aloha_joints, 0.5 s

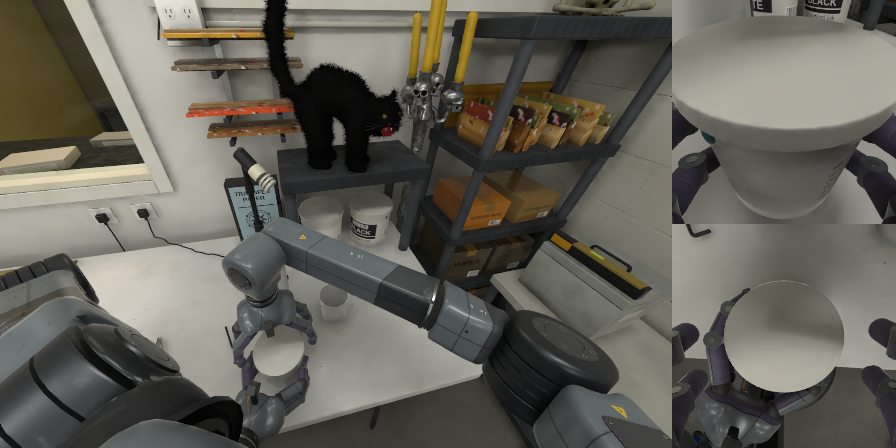R joints 70 -17 -87 81 -111 94 -44, 299 320 934, 1 1 -100, 77 -64 0, 140, tips 22 -79 176, 22 79 176, -22 79 176, -22 -80 176. L joints 13 77 -109 126 -64 -97 -131, 297 318 824, 88 32 -34, 34 -94 1, 96, tips 22 57 175, 22 -59 176, -22 -57 176, -22 57 176. Torso joints 674. Head 32 38. Camera 124 47 1509, 67 42 -62, 53 -85 0
[0.222, 1.346, -1.904, 2.199, -1.111, -1.690, -2.291, 0.64, 0.022, 0.057, 0.175, 0.022, -0.059, 0.176, -0.022, -0.057, 0.176, -0.022, 0.057, 0.176, 1.222, -0.296, -1.523, 1.407, -1.940, 1.647, -0.770, 0.92, 0.022, -0.079, 0.176, 0.022, 0.079, 0.176, -0.022, 0.079, 0.176, -0.022, -0.080, 0.176, 0.674, 0.560, 0.661]

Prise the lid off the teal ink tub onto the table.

[0.221, 1.347, -1.905, 2.203, -1.114, -1.694, -2.293, 0.54, 0.022, 0.013, 0.166, 0.022, 0.007, 0.157, -0.022, 0.009, 0.154, -0.022, -0.007, 0.156, 1.189, -0.289, -1.575, 1.389, -1.965, 1.592, -0.775, 0.92, 0.022, -0.079, 0.176, 0.022, 0.079, 0.176, -0.022, 0.079, 0.176, -0.022, -0.079, 0.176, 0.675, 0.561, 0.663]
